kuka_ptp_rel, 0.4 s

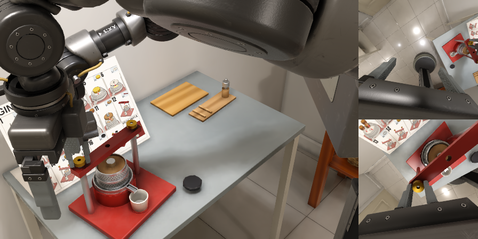R joints 83 -12 -119 27 -70 21 21, 647 -65 220, 0 0 -100, -92 -39 0, 29. L joints 131 29 -127 95 -72 33 150, 546 284 518, 0 0 -100, 0 -100 0, 110. Torso joints 938. Base. Camera 375 672 909, 2 -79 -61, -100 -1 -2

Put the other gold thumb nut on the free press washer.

R: PTP_REL {A1 0.33, A2 -0.41, A3 -2.26, A4 0.17, A5 0.50, A6 2.23, A7 49.07}
R: GRIP(18.7)
L: PTP_REL {A1 0.12, A2 0.06, A3 0.03, A4 0.12, A5 -0.05, A6 0.03, A7 0.04}
